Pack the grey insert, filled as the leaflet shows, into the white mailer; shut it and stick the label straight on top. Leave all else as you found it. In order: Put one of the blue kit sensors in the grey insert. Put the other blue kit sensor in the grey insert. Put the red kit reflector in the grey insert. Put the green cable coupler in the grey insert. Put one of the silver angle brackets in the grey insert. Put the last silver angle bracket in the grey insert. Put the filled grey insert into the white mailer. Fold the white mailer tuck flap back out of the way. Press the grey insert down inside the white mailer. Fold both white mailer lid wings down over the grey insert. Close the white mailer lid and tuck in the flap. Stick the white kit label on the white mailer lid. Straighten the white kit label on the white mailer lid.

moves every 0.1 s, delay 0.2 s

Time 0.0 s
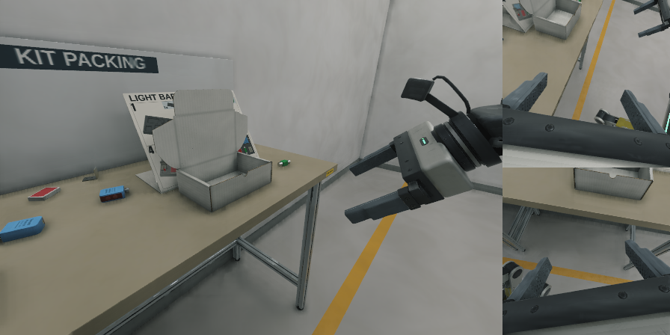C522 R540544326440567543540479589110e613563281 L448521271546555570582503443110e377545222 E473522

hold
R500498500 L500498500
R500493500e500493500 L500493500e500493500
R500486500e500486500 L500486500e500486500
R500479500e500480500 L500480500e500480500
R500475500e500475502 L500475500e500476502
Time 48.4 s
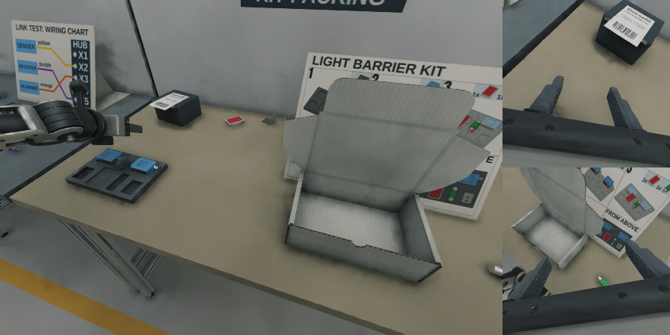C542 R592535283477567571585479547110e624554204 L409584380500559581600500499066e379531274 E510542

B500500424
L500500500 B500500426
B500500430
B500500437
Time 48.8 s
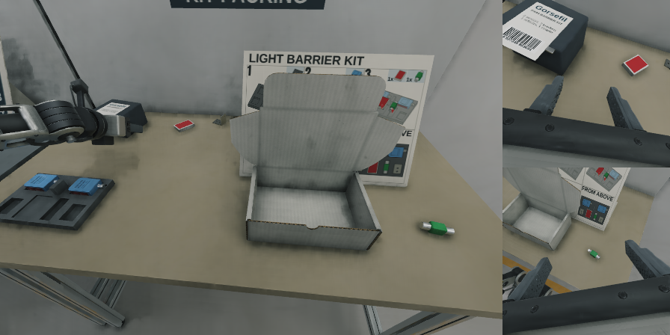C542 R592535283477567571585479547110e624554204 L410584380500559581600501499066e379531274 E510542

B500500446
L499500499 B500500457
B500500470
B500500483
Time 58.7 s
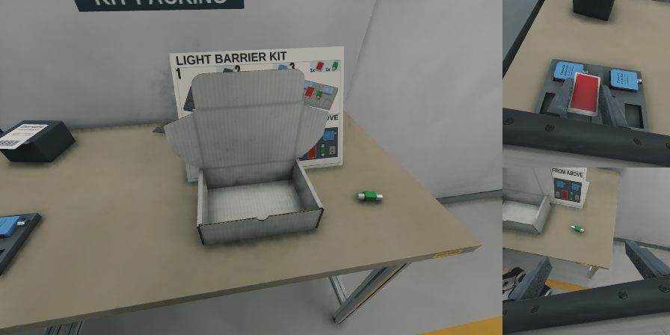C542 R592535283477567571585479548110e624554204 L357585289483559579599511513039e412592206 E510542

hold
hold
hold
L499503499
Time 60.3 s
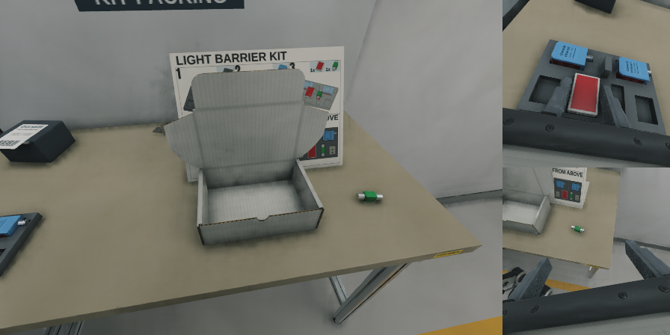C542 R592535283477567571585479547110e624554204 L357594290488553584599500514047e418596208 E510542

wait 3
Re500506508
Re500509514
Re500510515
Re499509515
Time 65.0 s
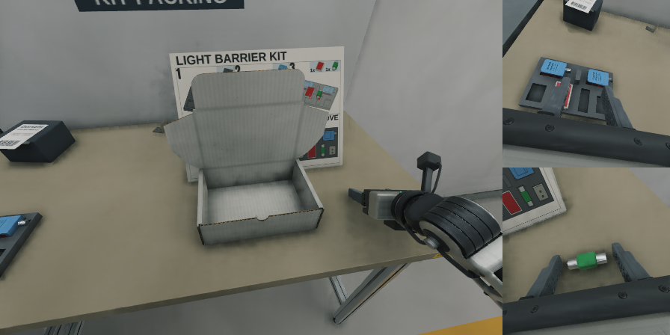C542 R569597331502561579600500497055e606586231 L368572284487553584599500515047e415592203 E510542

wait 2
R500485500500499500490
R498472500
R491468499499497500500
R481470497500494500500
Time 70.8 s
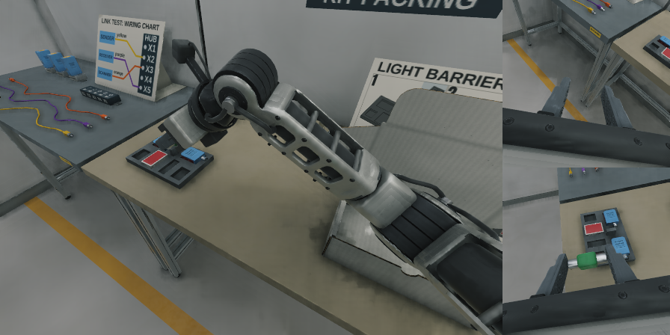C542 R459562338435561545551492586055e552565287 L368572284487553584599501515047e415592203 E510542

R472531529e476490502
R475529527e478487502
R480527523e479487502
R486526516e483493500
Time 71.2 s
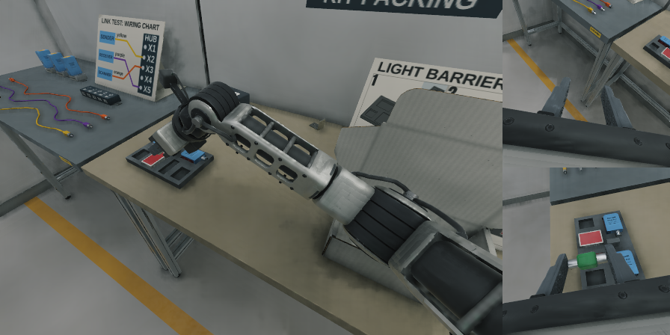C542 R447576350435561545551492586055e541561288 L368572284487553584599501515047e415592203 E510542

R492525510e488501497
R496524504
R499522501500499500500
R500513500
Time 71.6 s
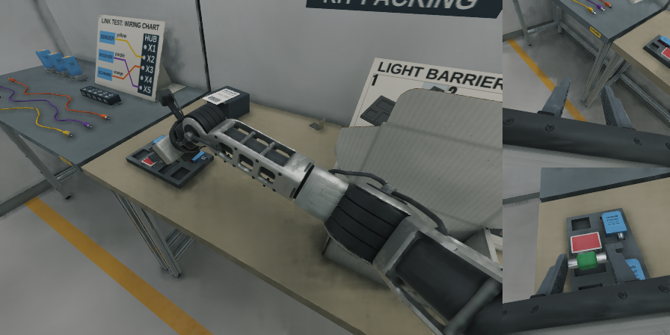C542 R443587355434561545551492585055e536561286 L368572284487553584599500515047e415592203 E510542

R500504500
hold
hold
R501503500500501500500
R501506501
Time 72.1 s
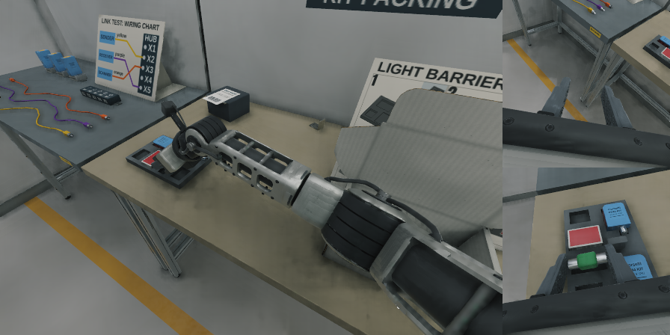C542 R443590355434561545551492586055e535562286 L368572284487553584599500515047e415592203 E510542

R501508501500501499500
R499508500
R499505498
R499503497499500501500
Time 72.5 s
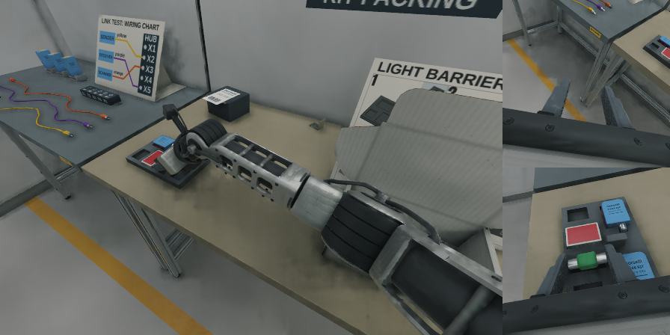C542 R443593355435561545552491585055e535563285 L368572284487553584599500515047e415592203 E510542

R499502499496500503500
R500502500493500504500
R500502500495500503500
R501502501498500501510
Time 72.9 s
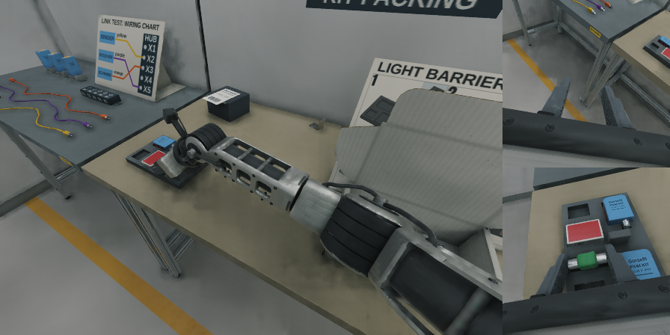C542 R442594354434561543552496585055e534564285 L368572284487553584599500515047e415592203 E510542

R500502500500500500508
hold
hold
hold
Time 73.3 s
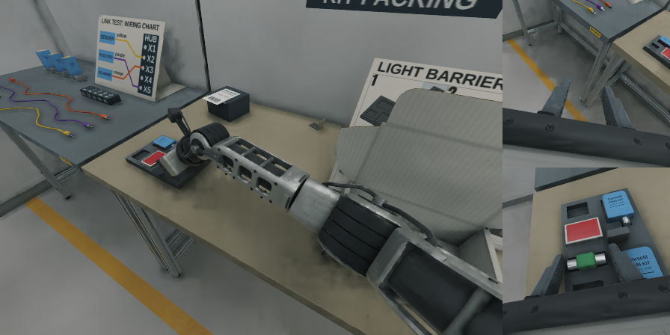C542 R442595354432561541552500586063e534564285 L368572284487553584599500515047e415592203 E510542

hold
R501487501
R501472500
R501462496
R503463492
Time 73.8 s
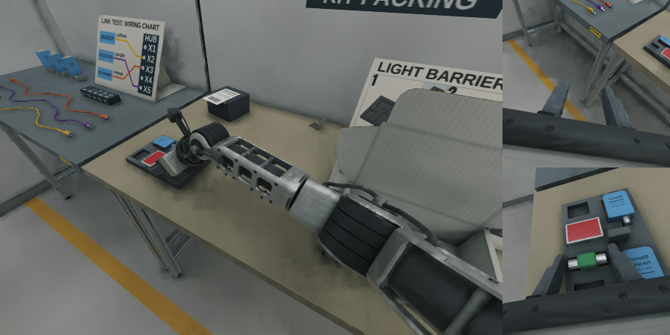C542 R443591354432561541552500586063e535562286 L368572284487553584599500515047e415592203 E510542

R504462488
R505465485
R504478489
hold
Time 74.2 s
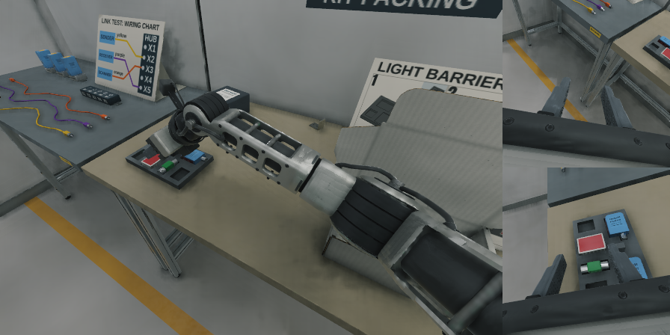C542 R444575350433561541552500585063e540557289 L368572284487553584599500515047e415592203 E510542

hold
R499500500
hold
hold
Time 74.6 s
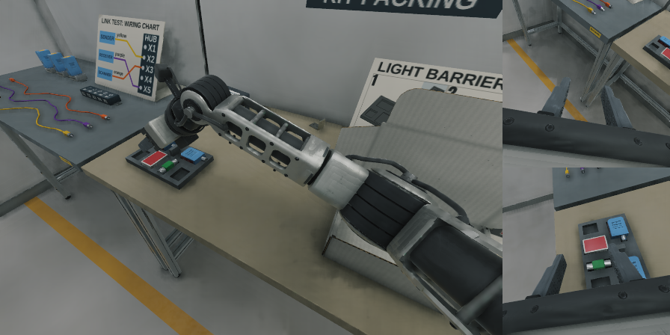C542 R445571348433561541552500585063e541557289 L368572284487553584599500515047e415592203 E510542

B500500502
B500500508
B500500517
B500500527
R499500500 B500500536
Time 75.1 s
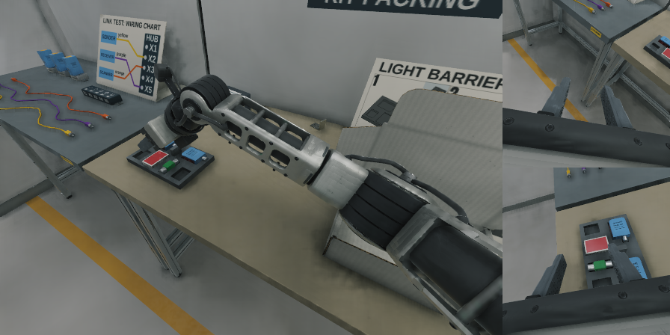C542 R445571348433561541552500586063e540556290 L368572284487553584599501515047e415592202 E510542

L499500499 B500500545
R499500499 B500500552
B500500559
B500500565
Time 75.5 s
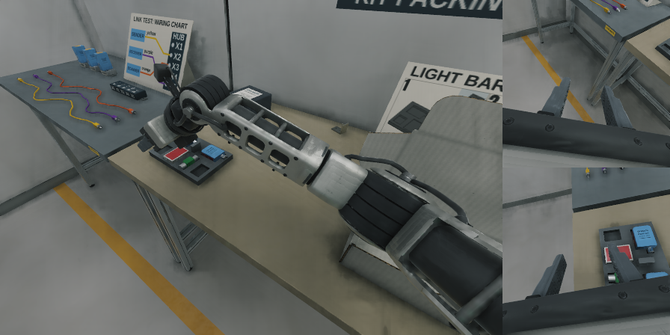C542 R444571348433561541552500586063e539556290 L368572284487553584599501515047e415592201 E510542

R499500500 L500500499 B500500571
B500500575
B500500579
B500500581
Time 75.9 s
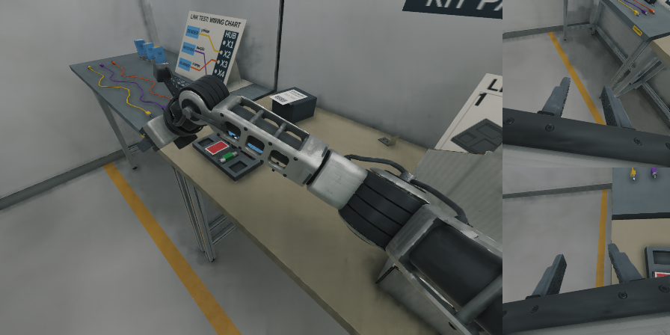C542 R444571348433561541552500586063e538556290 L368572284487553584599500515047e416592200 E510542

B500500582
B500500582
B500500582
B500500580
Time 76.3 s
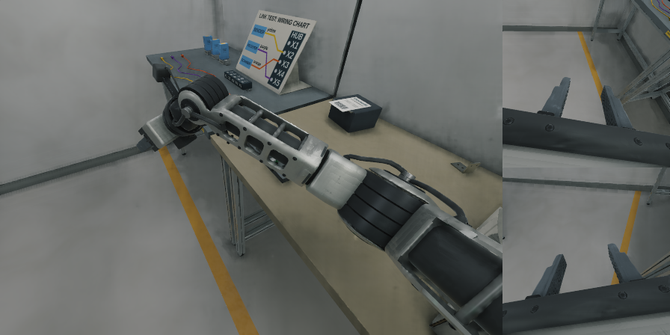C542 R444571348433561541552500585063e538556291 L368572284488553584599500514047e416592200 E510542

B500500576
B500500572
B500500567
B500500561
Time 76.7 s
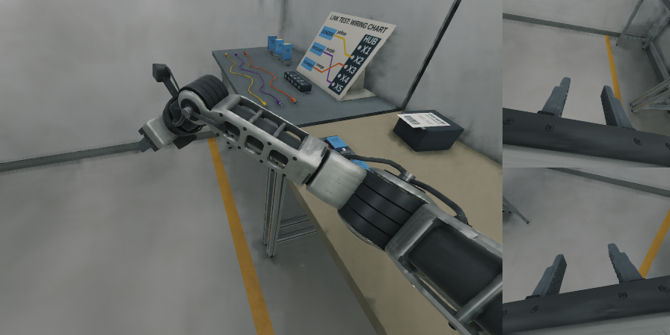C542 R444571348433561541552500585063e539556290 L368572284488553584599500514047e416592201 E510542

B500500554
R501500500 B500500547
L500500501 B500500539
B500500530
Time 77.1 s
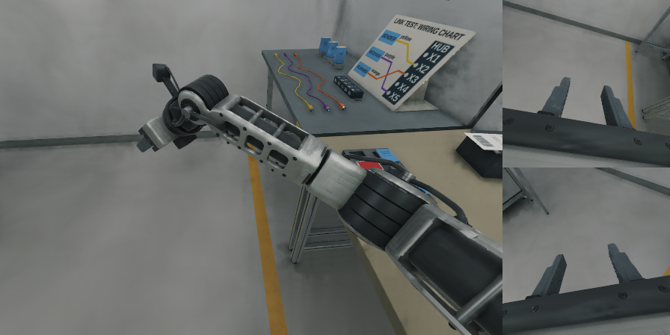C542 R444571348433561541552500585063e539556290 L368572284488553584599500514047e415592202 E510542

R501500500 L501500501 B500500521
L501500501 B500500512
R501500501 B503500504
L500500501 B515500500
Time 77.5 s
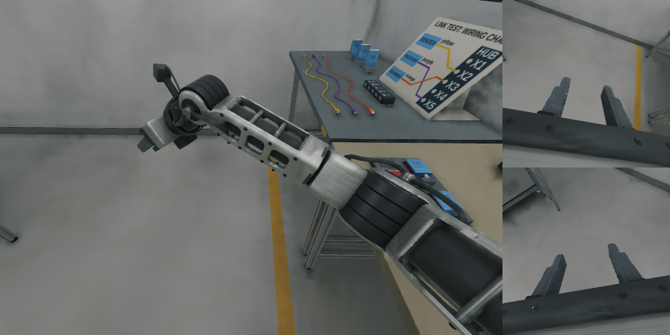C542 R445571348433561541552499585063e541556289 L368572284488553584599500514047e415592203 E510542

B531500499
B545500500
B551500501
B549500501
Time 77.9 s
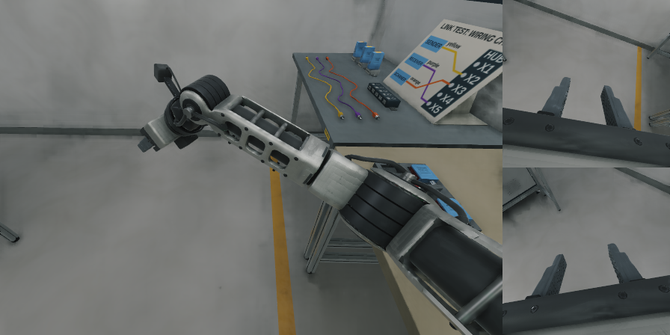C542 R445571349433561541552499585063e541557292 L368572284488553584599500514047e416592206 E510542

B541500500
B526500500
B510500499
B499500496
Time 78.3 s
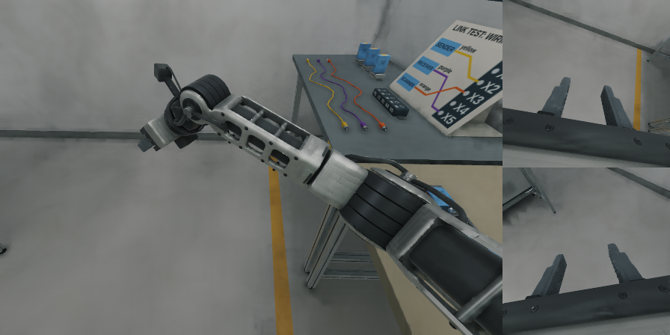C542 R445571348433561541552500586063e541556290 L368572284487553584599501515047e415592204 E510542

R500499498 B497500489
B499500481
B501500473
L501500501 B501500467
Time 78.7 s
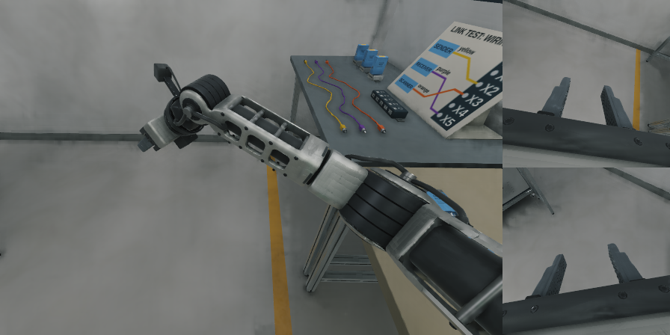C542 R445571348433561541552499586063e542557289 L368572284487553584599500515047e415592204 E510542

R501500500 B500500460
B500500454
B500500448
L500500501 B500500442
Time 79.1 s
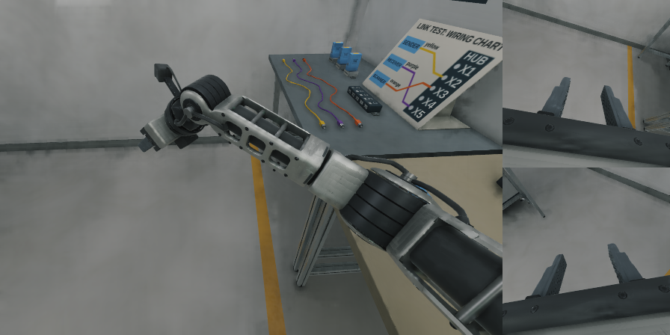C542 R445571349433561541552500585063e543557289 L368572284488553584599500515047e415592205 E510542

B500500437
B500500432
R501500501 B500500428
B500500424
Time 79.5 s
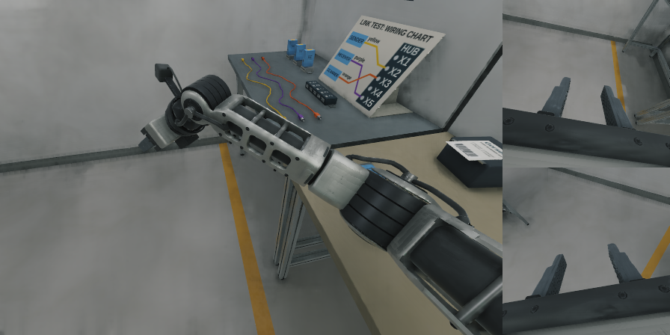C542 R445571349433561541552500586063e543557288 L368572285487553584599500515047e415592205 E510542

L501500500 B500500421
B500500419
B500500417
B500500416
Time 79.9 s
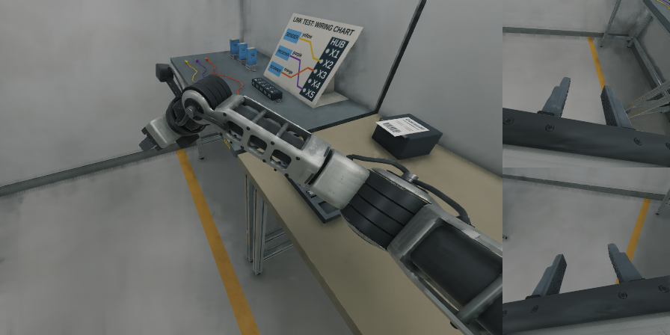C542 R445571349433561541552500586063e544557288 L368572285488553584599500514047e415592206 E510542

B500500415
B500500415
B500500416
B500500418
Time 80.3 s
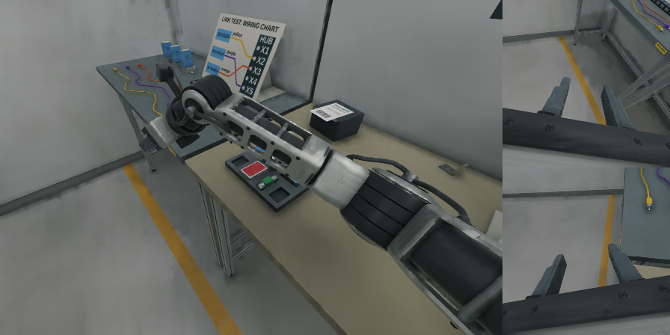C542 R445571349432561541552500586063e544557288 L368572285487553584599500515047e415592206 E510542

B500500420
B500500422
B500500425
B500500429
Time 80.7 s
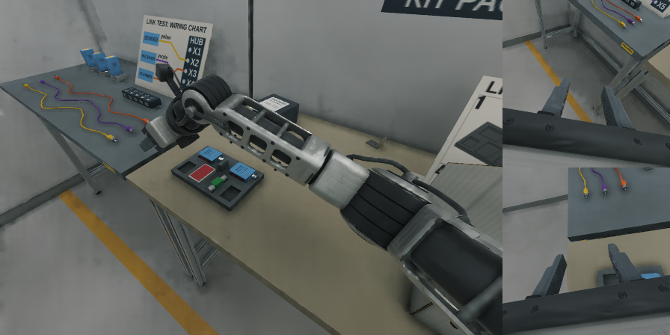C542 R445571349432561541552500586063e544557288 L368572285487553584599500515047e415592206 E510542

B500500433
B500500438
B500500444
R499500499 L499500499 B500500450
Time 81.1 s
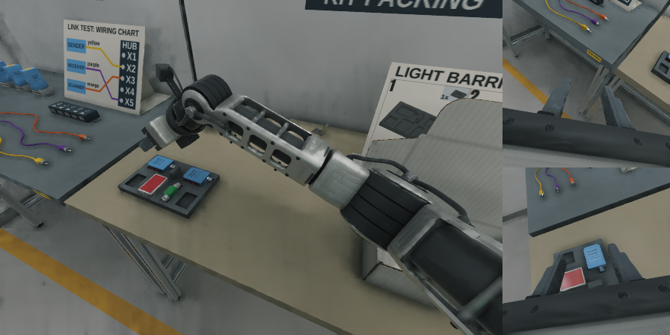C542 R445571349432561541552500586063e543557288 L368572285487553584599500515047e415592205 E510542

B500500456
B500500462
B500500468
B500500475
